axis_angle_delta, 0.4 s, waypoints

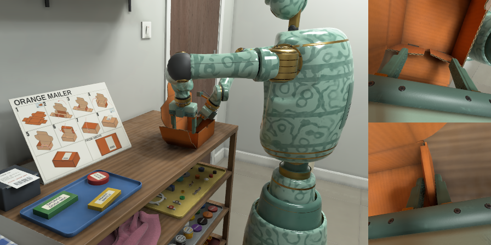R 492 -103 34, 54 3 -84, 6 -100 0, 21. L 461 111 83, 2 -19 -98, -100 -6 -1, 79. Base. Camera -98 1323 535, 40 -87 -30, -90 -43 3

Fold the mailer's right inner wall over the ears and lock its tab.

right position: 0.1 -0.7 0.1; rotation: -0.89 0.24 0.39 1.0; gripper: 0.7
left position: -0.1 0.1 -0.8; rotation: 0.98 -0.18 0.04 0.6; gripper: 8.0
base: 0.0 0.0 0.0
